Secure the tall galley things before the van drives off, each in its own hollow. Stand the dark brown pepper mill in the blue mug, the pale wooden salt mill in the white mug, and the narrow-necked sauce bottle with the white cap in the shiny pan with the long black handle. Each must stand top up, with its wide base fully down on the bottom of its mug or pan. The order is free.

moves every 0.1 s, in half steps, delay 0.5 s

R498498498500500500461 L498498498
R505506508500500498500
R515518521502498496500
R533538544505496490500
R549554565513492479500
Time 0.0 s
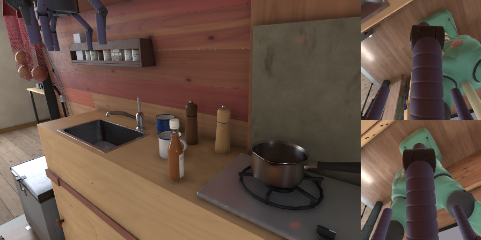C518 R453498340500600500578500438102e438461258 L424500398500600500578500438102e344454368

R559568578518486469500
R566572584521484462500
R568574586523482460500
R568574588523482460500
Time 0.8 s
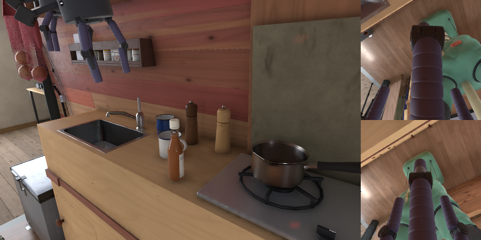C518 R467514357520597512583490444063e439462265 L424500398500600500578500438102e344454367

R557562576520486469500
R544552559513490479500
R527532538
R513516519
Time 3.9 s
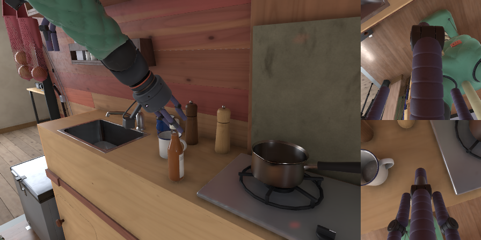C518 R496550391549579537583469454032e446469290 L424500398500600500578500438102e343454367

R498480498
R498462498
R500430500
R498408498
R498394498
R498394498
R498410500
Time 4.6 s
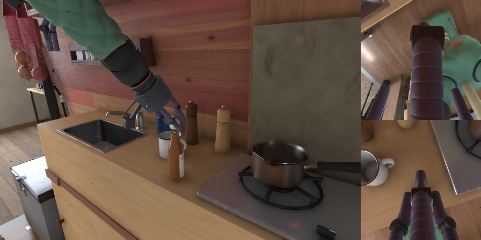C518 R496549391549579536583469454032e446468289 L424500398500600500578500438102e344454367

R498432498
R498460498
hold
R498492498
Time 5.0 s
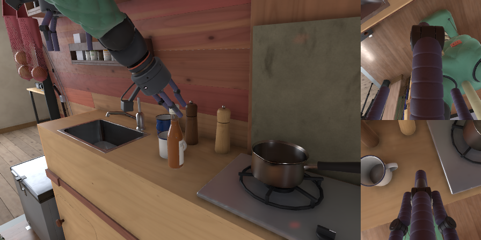C518 R496535391549579536583470454032e445465286 L424500398500600500578500438102e343454367

hold
hold
R518490495
R539486489
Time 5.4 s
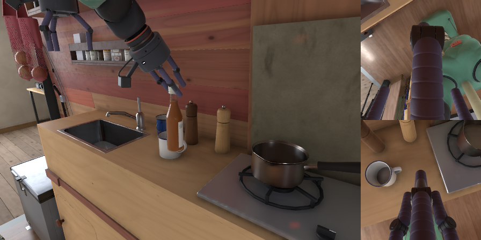C518 R496524391549579536583470454032e444464285 L424500398500600500578500438102e344454367

R573478483
R597476479
R617470476502500498500
R624470473
R626468471
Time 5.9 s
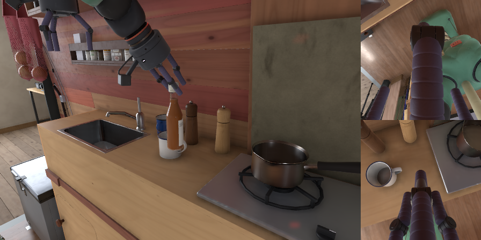C518 R498524391549579536583469454032e445464285 L424500398500600500578500438102e343454367

R626468471500500498500
R626468473
R626470473
R626474473
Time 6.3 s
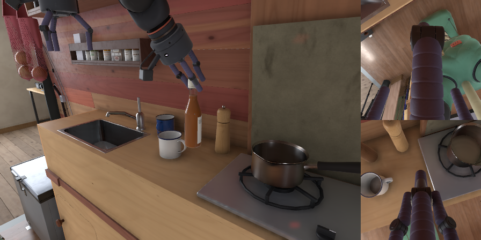C518 R514521388549579537583470454032e449464286 L424500398500600500578500438102e343454367

R624486473
R611512474 L496496498
R591540480
R559564486
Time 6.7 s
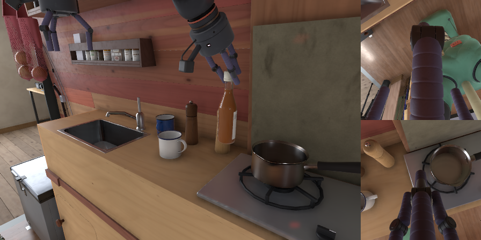C518 R537516383549579537584470454032e457465290 L424500398500600500578500438102e343454367

R534578492
R512584495
R502580498
R496564498
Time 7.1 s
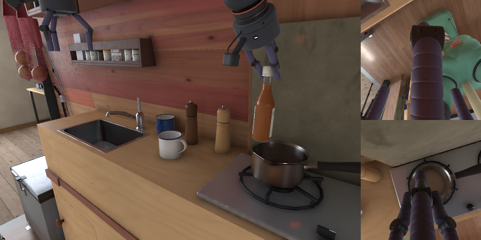C518 R558516379549579537584470454032e466470295 L424500398500600500578500438102e343454367

R496544498
R494526498
R496512500500500500540
R496504500500500500540
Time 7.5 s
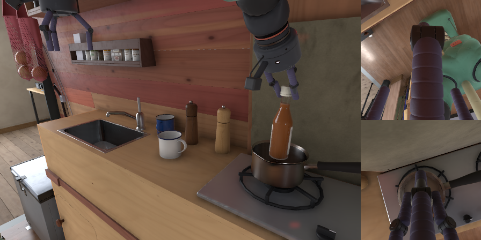C518 R565530378549579537583469454032e470474296 L424500398500600500578500438102e343454367

R496500500500500500540
R496500500500500500540
R496498500500500500529
hold
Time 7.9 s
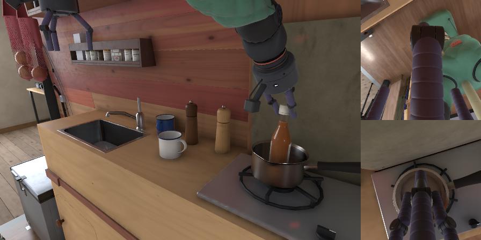C518 R565538377549579537583469454032e471475296 L424500398500600500578500438102e343454367

R496496498
hold
hold
hold
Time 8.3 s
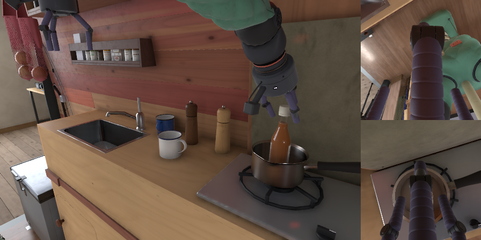C518 R565539378549579537583469454072e471475297 L424500398500600500578500438102e343454367

hold
hold
R496496500
hold
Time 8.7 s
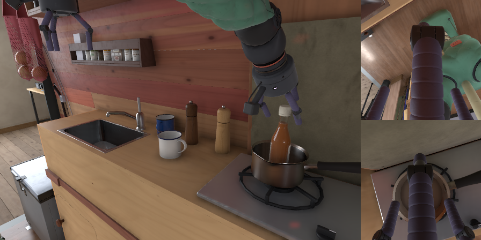C518 R564539378549579537583469454077e471475296 L424500398500600500578500438102e343454367

hold
R483480493
R471464490
R450448495502502502500
R434448508504504506500
R426466533509508513500
R428488557515514521508
R435510575520518529500
R444524584522520531500
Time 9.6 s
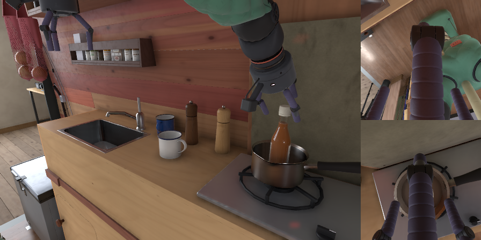C518 R561534377549579537583470454077e468473294 L424500398500600500578500438102e343454367

R448530586524520532500
R448532586524520532500
R448530586526520532500
R446530586526520532500
